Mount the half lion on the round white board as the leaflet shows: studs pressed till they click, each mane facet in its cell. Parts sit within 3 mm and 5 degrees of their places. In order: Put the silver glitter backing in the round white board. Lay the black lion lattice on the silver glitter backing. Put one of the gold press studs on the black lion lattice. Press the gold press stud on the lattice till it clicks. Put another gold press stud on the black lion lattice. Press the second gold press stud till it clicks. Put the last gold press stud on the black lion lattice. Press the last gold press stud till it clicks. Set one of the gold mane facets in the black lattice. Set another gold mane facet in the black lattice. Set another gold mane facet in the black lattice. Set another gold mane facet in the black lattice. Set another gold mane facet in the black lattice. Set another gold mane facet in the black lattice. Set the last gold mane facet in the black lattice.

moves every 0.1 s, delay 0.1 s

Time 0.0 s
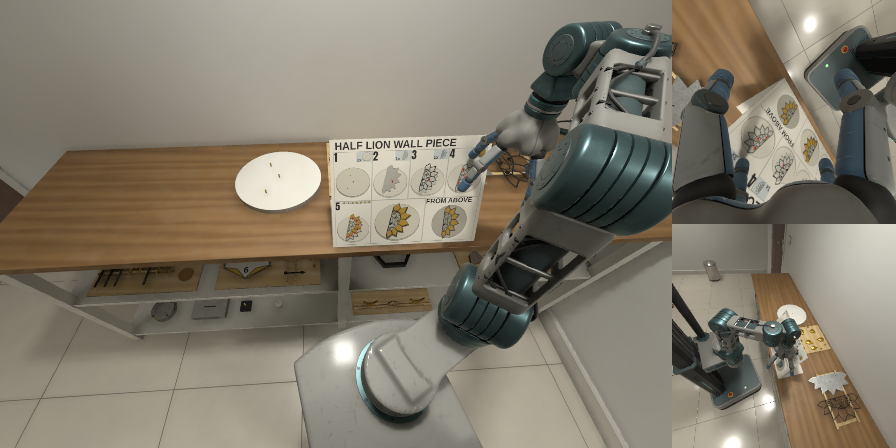C552 R595603370500600500405500469160t500407658i593500658m500593658r407500658e571546306

hold
R500497500
R500491500e500491500
R499483500e502482500
R501475500e499477500
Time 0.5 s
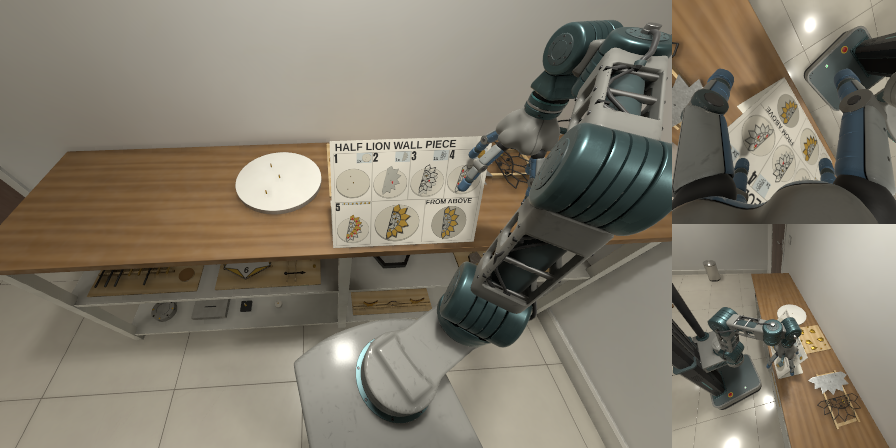C552 R595602369500600500405500469160t500407658i593500658m500593658r407500658e570547305

R500471500e493476500
R499471500e494476499
R499473500e498477499
R501475500e500477500
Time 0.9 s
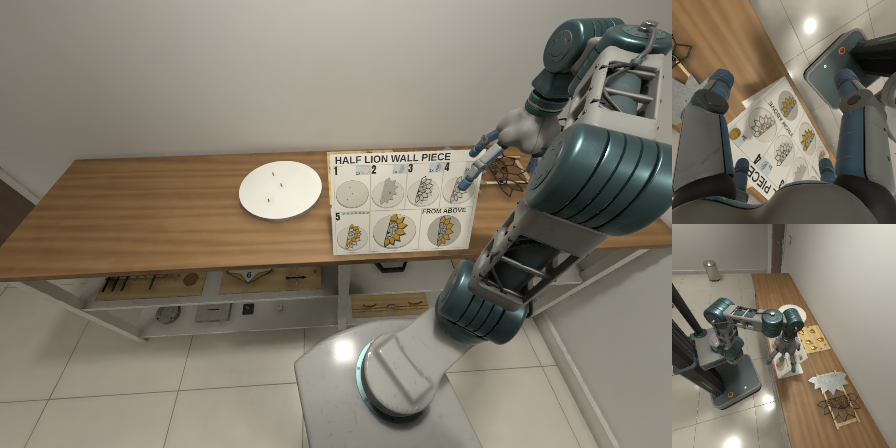C552 R595601369501600500405501469160t500407658i593500658m500593658r407500658e569547305

R500477500e502478501
R500482500e508478502
R500489500e508487502
hold
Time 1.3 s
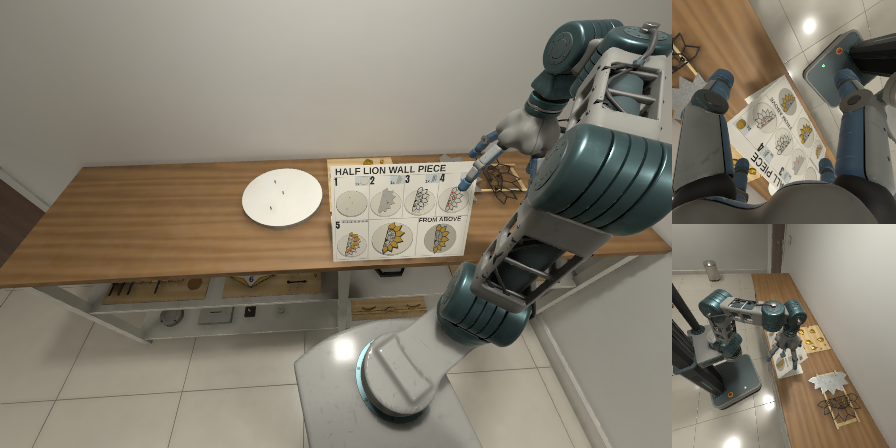C552 R595602370500600500405500469160t500407658i593500658m500593658r407500658e570547305

hold
hold
hold
hold
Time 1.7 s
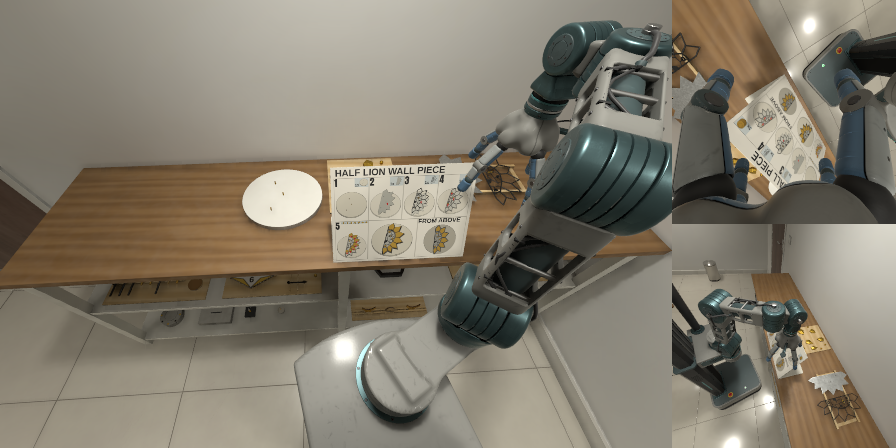C552 R595602370500600500405500469160t500407658i593500658m500593658r407500658e571546306

R500500500 B498500498
B489500486
B474501468
R503499496 B460502451
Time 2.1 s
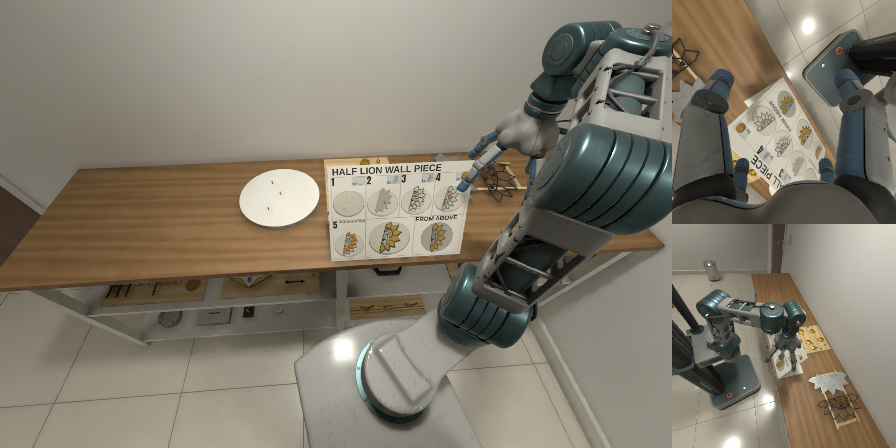C552 R595603369500600499405500469160t500407658i593500658m500593658r407500658e571546305

B452502443
B451503443
B456502448
B468501463
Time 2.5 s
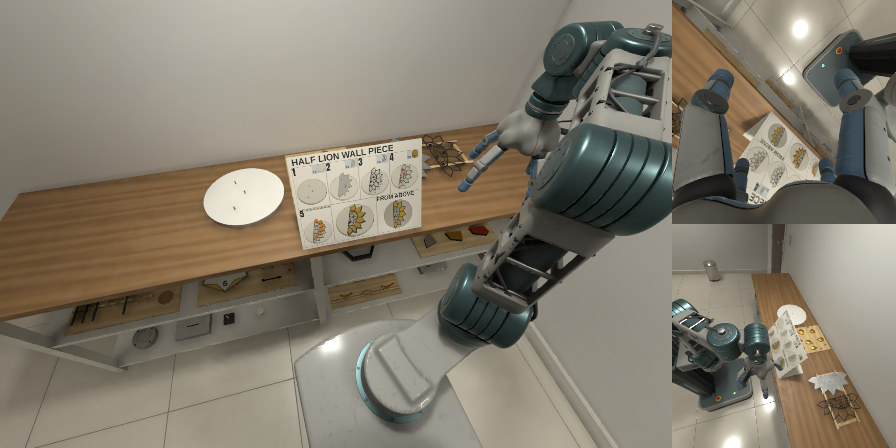C552 R595603369500600500405500469160t500407658i593500658m500593658r407500658e571546306

B483500482
B496500491
R498500503 B501500485
B501500468
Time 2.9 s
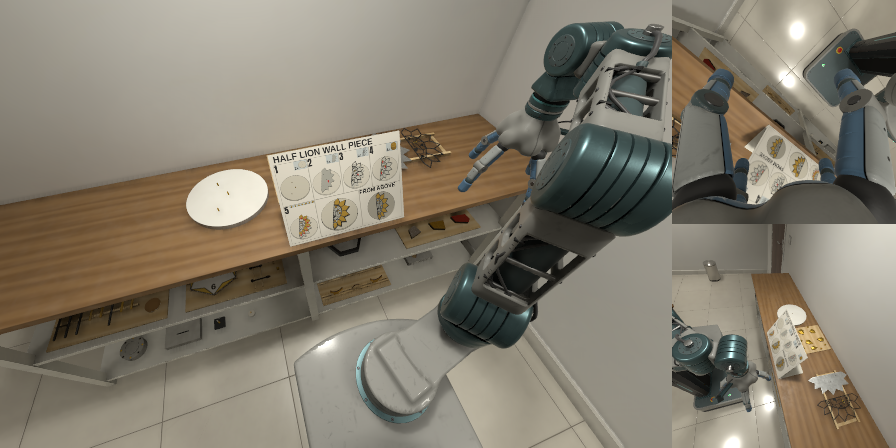C552 R595603369500600500405500469160t500407658i593500658m500593658r407500658e571546305

B500500451
B500500440
R501501500 B501500433
B501500430
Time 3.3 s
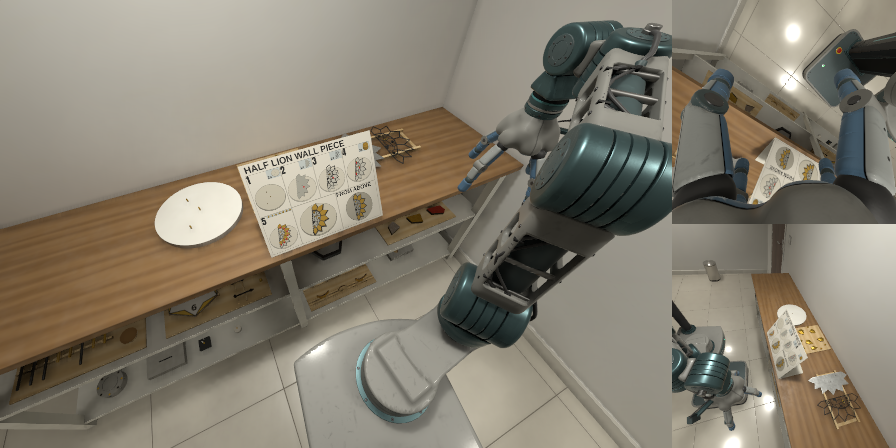C552 R595602370500600500405500469160t500407658i593500658m500593658r407500658e571546306

B501500431
B501500435
B501500442
B500500453
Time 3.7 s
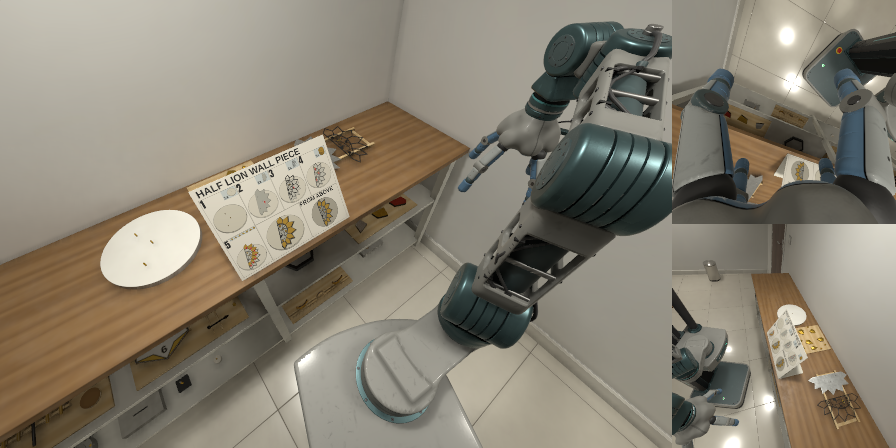C552 R595603369500600500405500469160t500407658i593500658m500593658r407500658e571546306

B500500467
R499499500 B500500483
B504500491
R498499501 B515500483
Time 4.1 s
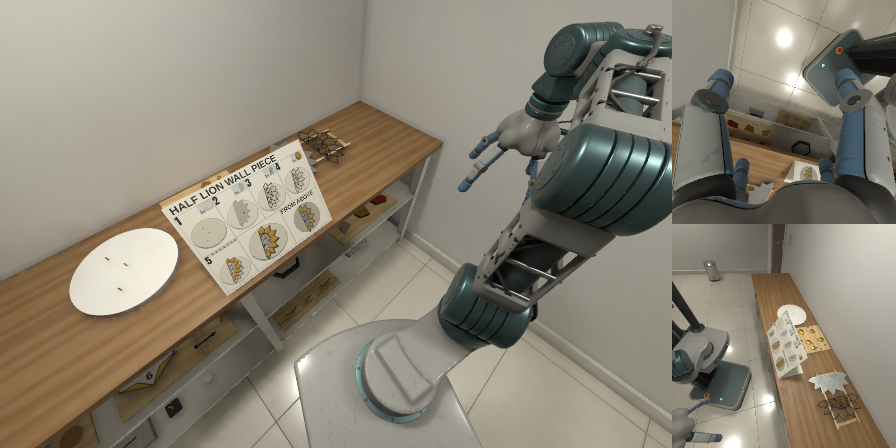C552 R595603370500600500405500469160t500407658i593500658m500593658r407500658e571546306

R499500501 B531499465
R500501502 B544498448
B550498440
B551497441
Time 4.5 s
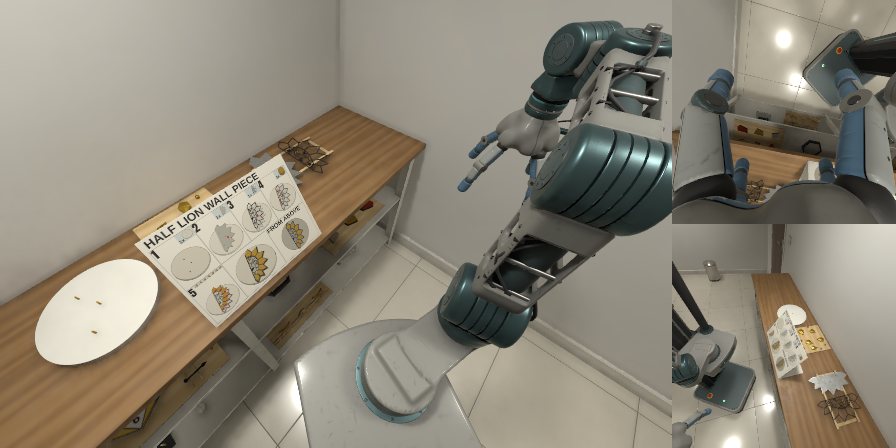C552 R595602369500600500405500469160t500407658i593500658m500593658r407500658e571546306

B546498446
B535499460
B520500479
R500499498 B507500496
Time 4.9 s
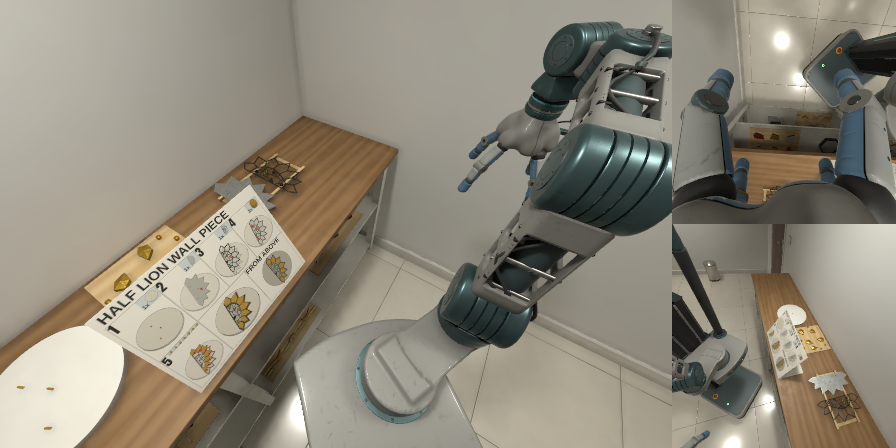C552 R595603369500600500405500469160t500407658i593500658m500593658r407500658e571546305

B503500512
B506500525
R498500502 B511500537
R498500502 B514501547
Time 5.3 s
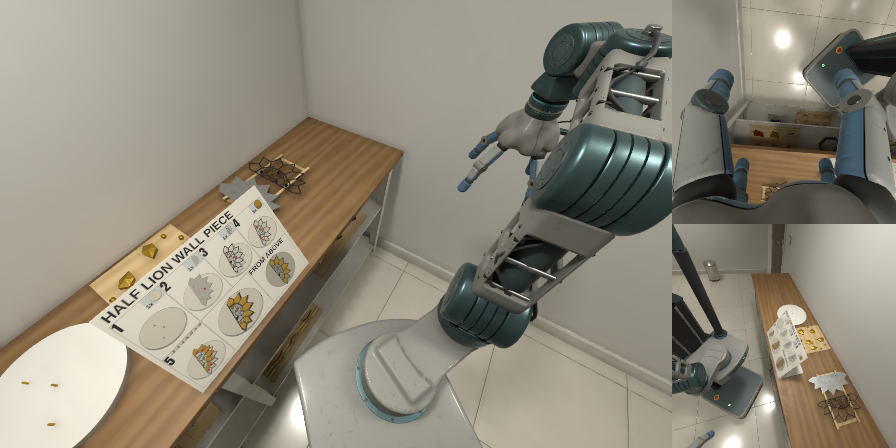C552 R595603370500600500405500469160t500407658i593500658m500593658r407500658e571546305

B517501556
B520501562
R499500501 B522501568
B523502574
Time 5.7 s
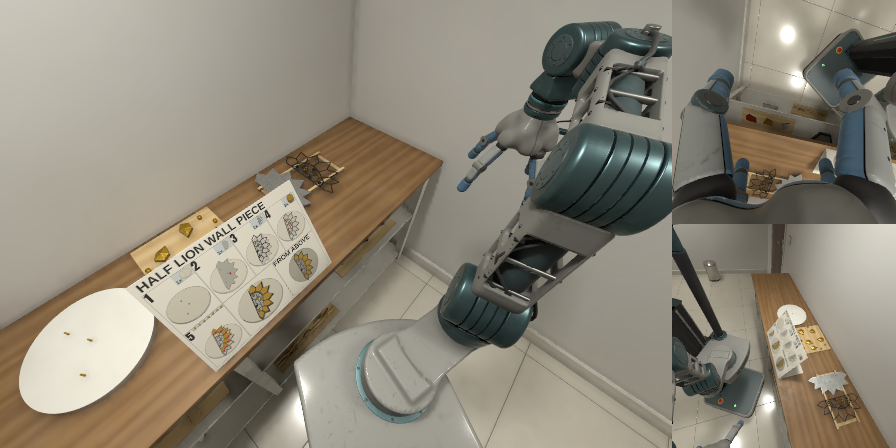C552 R595603370500600500405500469160t500407658i593500658m500593658r407500658e572546304

R499499500 B524502577
B524502575
B524502573
B523502571
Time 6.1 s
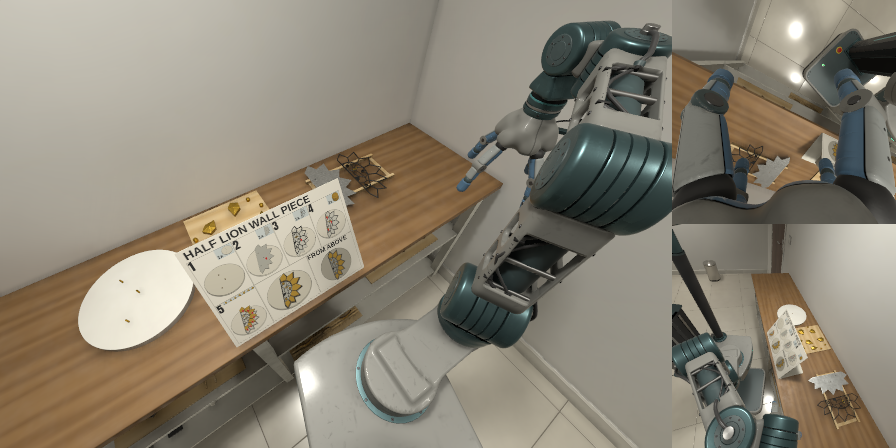C552 R594603370500600500405500469160t500407658i593500658m500593658r407500658e571546306

B521501566
B519501559
B517501552
B514501543
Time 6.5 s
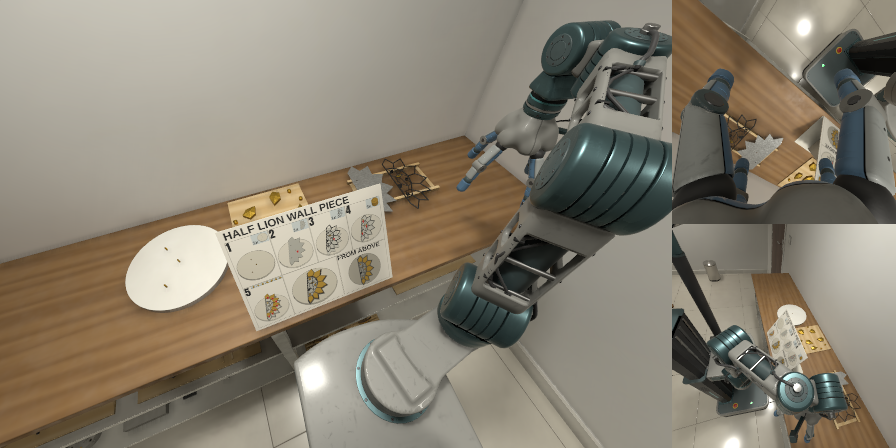C552 R594603370500600500405500469160t500407658i593500658m500593658r407500658e572546304

B510501531
R501500498 B506500519
hold
R502500499
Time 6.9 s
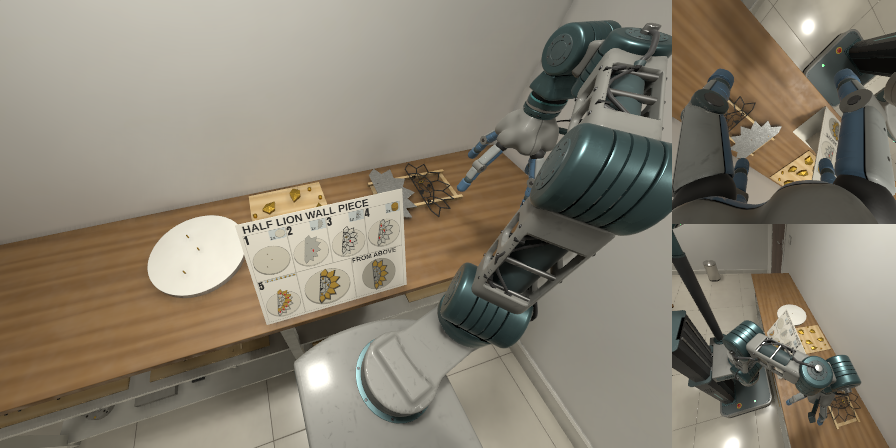C552 R595602369500600500405500469160t500407658i593500658m500593658r407500658e571546305

hold
hold
hold
R498504505500498500500e519504502
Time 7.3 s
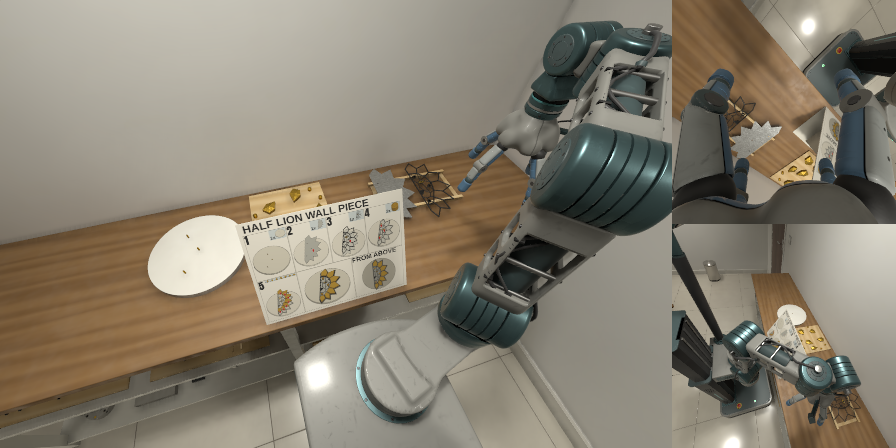C552 R595603370500600500405500469160t500407658i593500658m500593658r407500658e571546306

R494509509500497500500e530509506
R491517514500494500500
R485525522500492501500
R479532528500489501500
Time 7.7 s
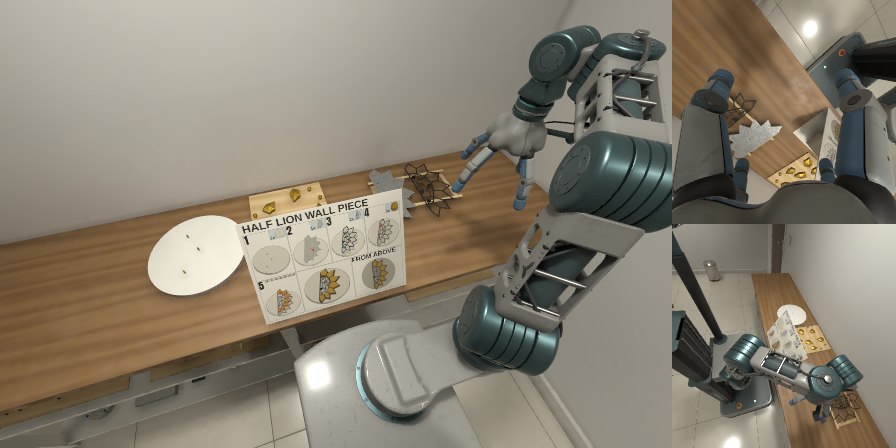C552 R592607374501600500407501463160t500407658i593500658m500593658r407500658e580550309

R477536532501488501500
R476537533501487501500
R476537534500487501500
R476537535500487500500
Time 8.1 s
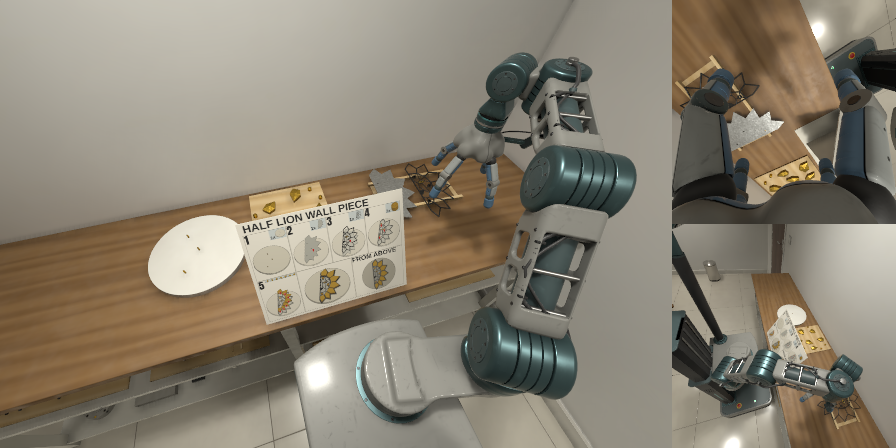C552 R583622387500600499415500448160t500407658i593500658m500593658r407500658e584563322

R477537535501487500500
R477537535501487500500
R477537535501487500500
R476537535501487500500
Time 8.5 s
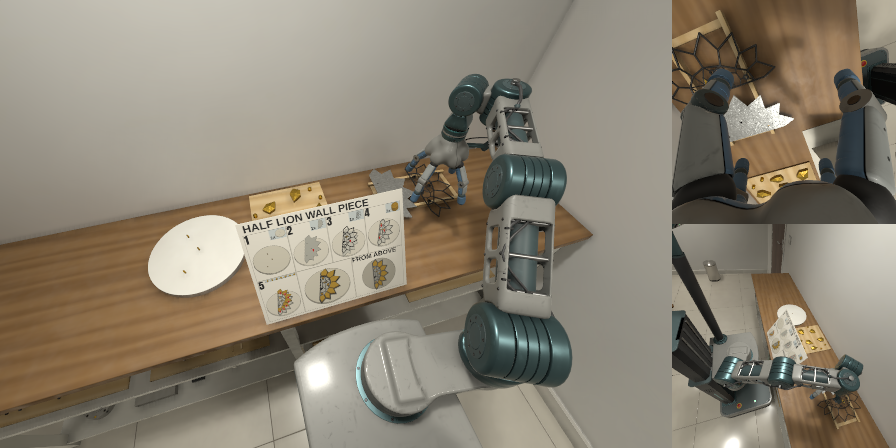C552 R573638402500600499426499432160t500407658i593500658m500593658r407500658e581579338

R477536535501487500500
R477535535501487500500
R478535534501488500500e485538529
R482532528502490500500e487536520
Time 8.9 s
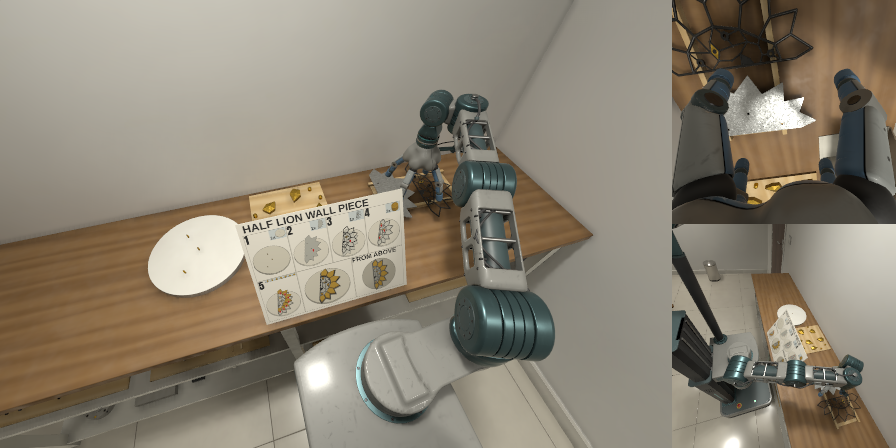C552 R564651414500600499439499421160t500407658i593500658m500593658r407500658e576594353

R487528520502492499500
R493522512
R497515507
R500510502501500500500
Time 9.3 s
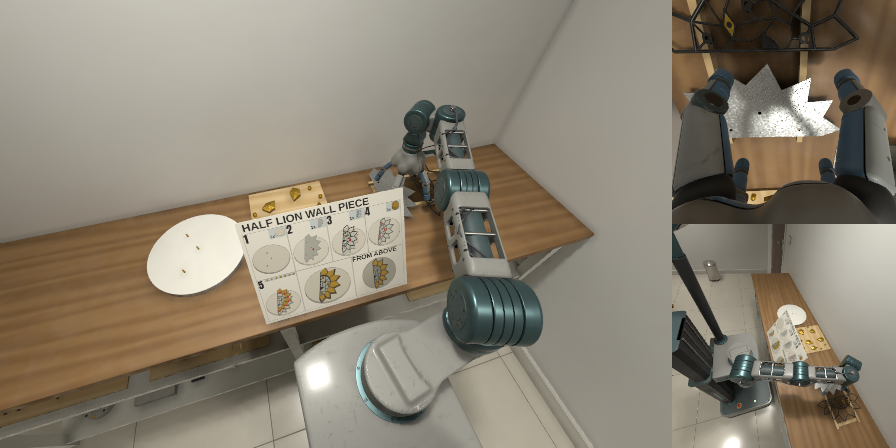C552 R558663423500600499448500415160t500407658i593500658m500593658r407500658e571605360

R500506501
hold
R500501500
hold
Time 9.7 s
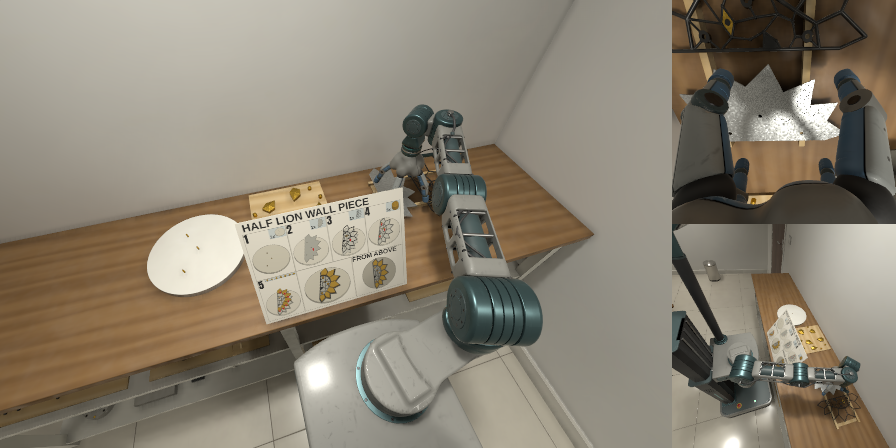C552 R558665423500600500448500414160t500407658i593500658m500593658r407500658e571609361

hold
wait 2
Re499500494
Re498499489
Re497500488
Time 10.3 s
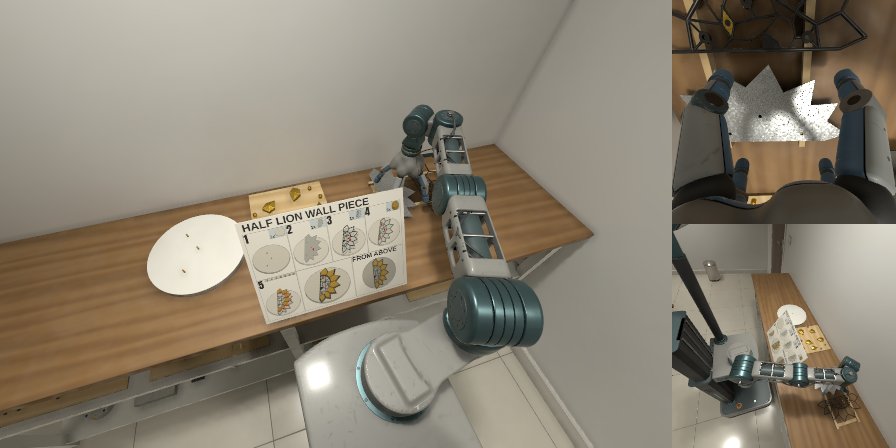C552 R558665423500600500448500415160t500407658i593500658m500593658r407500658e571609360

Re496500489
Re495502490
Re494502490
hold
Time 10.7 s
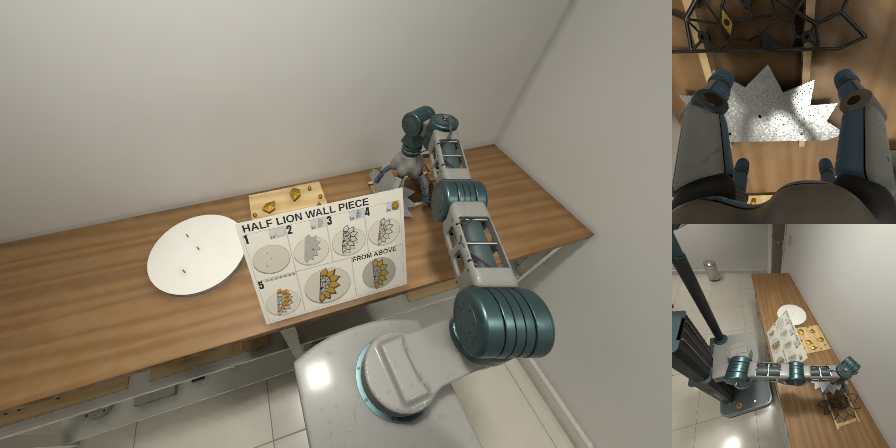C552 R558665423500600500448500415160t500407658i593500658m500593658r407500658e569608355

Re492502494
Re493502495
R499501500e494502495
R498507499
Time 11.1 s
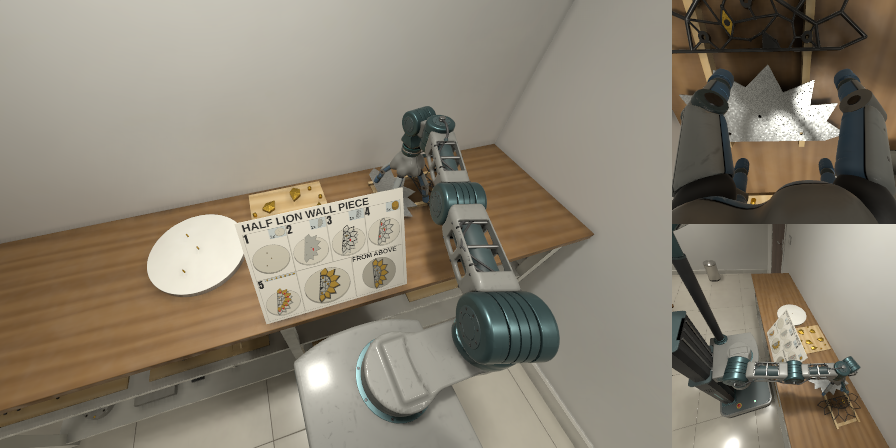C552 R558665423500600500448500415160t500407658i593500658m500593658r407500658e568609354

R497514498
R498522499e491519496
R498526499
R498521498
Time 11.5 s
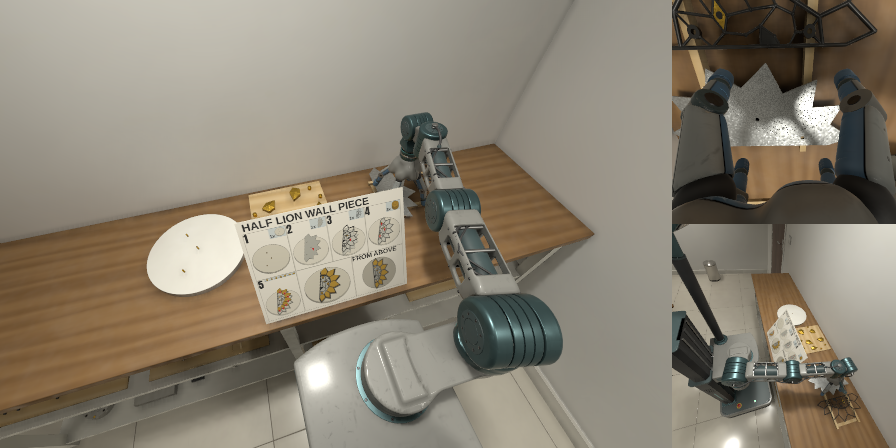C552 R557671423500600500448500415160t500407658i593500658m500593658r407500658e565613352

R500516500e499501499
R500508501e499492499
hold
hold
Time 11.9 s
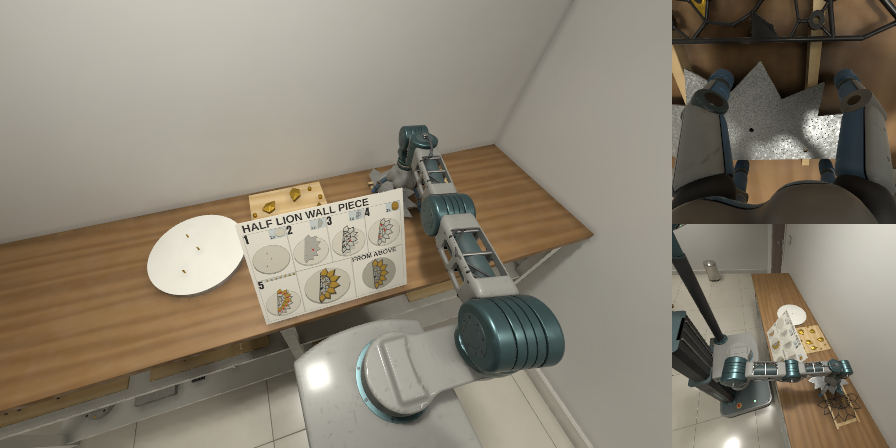C552 R557678423500600500448500414160t500407658i593500658m500593658r407500658e564615351

Rt500506500i494500500m500494500r506500500
Rt500512500i488500500m500488500r512500500
Rt500512500
Rt500499500i489500500m500489500r498500500
